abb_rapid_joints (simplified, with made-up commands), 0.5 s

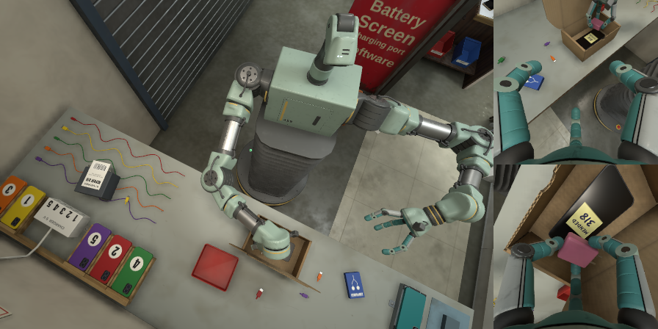R joints 75 5 -68 75 119 -133 109, 544 12 933, 0 0 -100, 100 7 0, 44, tips 0 -29 146, 26 15 146, -27 15 146. L joints 125 98 -116 120 -78 64 -112, 409 353 1069, 47 -64 -60, -48 -76 44, 112, tips 0 64 147, 56 -32 147, -55 -32 147. Torso joints 368. Base. Camera 565 -93 1857, -31 -6 -95, -28 96 3
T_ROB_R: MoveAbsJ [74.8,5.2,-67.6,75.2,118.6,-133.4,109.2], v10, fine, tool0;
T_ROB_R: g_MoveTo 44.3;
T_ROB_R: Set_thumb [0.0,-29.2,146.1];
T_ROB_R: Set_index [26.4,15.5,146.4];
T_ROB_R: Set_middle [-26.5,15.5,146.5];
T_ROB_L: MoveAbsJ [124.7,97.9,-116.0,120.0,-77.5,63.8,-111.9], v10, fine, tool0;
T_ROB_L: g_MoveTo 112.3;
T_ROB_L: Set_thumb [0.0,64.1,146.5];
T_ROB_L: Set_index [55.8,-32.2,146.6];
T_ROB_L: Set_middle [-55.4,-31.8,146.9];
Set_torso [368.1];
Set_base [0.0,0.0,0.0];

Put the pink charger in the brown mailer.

T_ROB_R: MoveAbsJ [69.3,4.5,-65.3,74.3,111.4,-132.2,106.0], v80, fine, tool0;
T_ROB_R: g_MoveTo 29.4;
T_ROB_R: Set_thumb [0.0,-26.7,145.4];
T_ROB_R: Set_index [20.1,13.5,144.5];
T_ROB_R: Set_middle [-19.8,13.8,144.4];
T_ROB_L: MoveAbsJ [124.8,97.9,-115.9,120.0,-77.5,64.0,-111.9], v10, fine, tool0;
T_ROB_L: g_MoveTo 112.2;
T_ROB_L: Set_thumb [0.0,64.2,146.5];
T_ROB_L: Set_index [55.5,-32.1,146.6];
T_ROB_L: Set_middle [-55.4,-32.0,146.8];
